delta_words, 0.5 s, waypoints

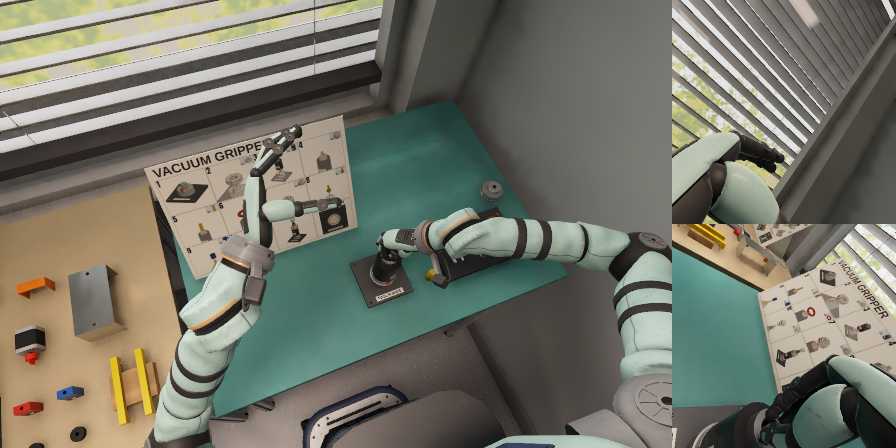R 149 802 324, 0 100 0, -91 0 41, 4, tips 13 30 105, 18 45 105, 3 47 106. L -10 414 280, 86 -12 49, 50 31 -81, 81, tips 13 10 103, 18 -89 104, 3 -89 105. Base. Camera 953, 4 90 44, 100 -4 0

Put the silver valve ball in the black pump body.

R right 0 open 7t500497500i500504500m500504500 L right 0 tipaway 0
